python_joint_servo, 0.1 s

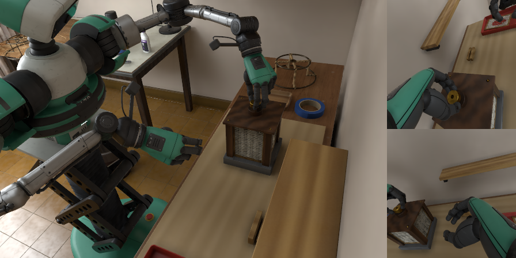R joints 82 57 -78 133 -144 56 -59, 483 -14 1034, 20 74 -64, 97 -26 1, 20, tips 15 30 124, 24 64 125, 7 64 125, -10 40 66, -22 39 59. L joints 114 57 -102 89 110 -56 -19, 582 219 1026, 1 1 -100, -68 73 0, 25, tips 16 -27 124, 24 -66 125, 7 -68 125, -10 -43 56, -22 -42 51. Torso joints 243. Base. Camera 771 -498 1533, -39 67 -63, 90 43 -10
right.servo_j([1.434, 0.986, -1.356, 2.317, -2.506, 0.972, -1.033])
right.gripper.move(0.020)
right.move_thumb(0.015, 0.030, 0.124)
right.move_index(0.024, 0.064, 0.125)
right.move_middle(0.007, 0.064, 0.125)
right.move_ring(-0.010, 0.040, 0.066)
right.move_little(-0.022, 0.039, 0.059)
left.servo_j([1.981, 0.990, -1.781, 1.548, 1.915, -0.981, -0.338])
left.gripper.move(0.025)
left.move_thumb(0.016, -0.027, 0.124)
left.move_index(0.024, -0.066, 0.125)
left.move_middle(0.007, -0.068, 0.125)
left.move_ring(-0.010, -0.043, 0.056)
left.move_little(-0.022, -0.042, 0.051)
torso.move(0.243)
base.move(0.000, 0.000, 0.000)

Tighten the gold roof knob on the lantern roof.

right.servo_j([1.434, 0.985, -1.356, 2.315, -2.506, 0.972, -1.034])
right.move_middle(0.006, 0.064, 0.125)
right.move_little(-0.022, 0.039, 0.060)
left.servo_j([1.853, 0.865, -1.636, 1.265, 2.167, -1.255, -0.973])
left.gripper.move(0.010)
left.move_thumb(0.013, -0.034, 0.122)
left.move_index(0.023, -0.063, 0.124)
left.move_middle(0.007, -0.063, 0.123)
left.move_ring(-0.011, -0.043, 0.056)
left.move_little(-0.021, -0.042, 0.051)
